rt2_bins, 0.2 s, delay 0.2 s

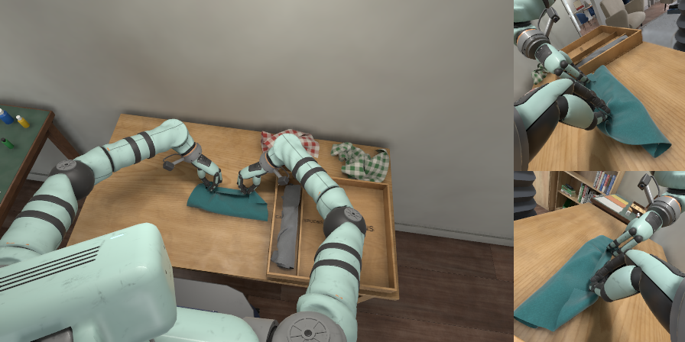R 472 -86 51, -34 1 -94, 0 100 1, 0, tips 14 37 103, 17 49 105, 4 44 104. L 468 33 54, -34 -1 -94, 0 100 -1, 0, tips 11 -39 102, 19 -44 105, 3 -46 105. Base. Camera 52 -138 985, 47 3 -88, 14 -99 3

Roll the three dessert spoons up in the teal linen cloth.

0 134 128 121 128 136 128 255 128 128 128 128 128 128 128 128 128 134 128 123 128 137 128 255 128 128 128 128 128 128 128 128 128 128 128 128
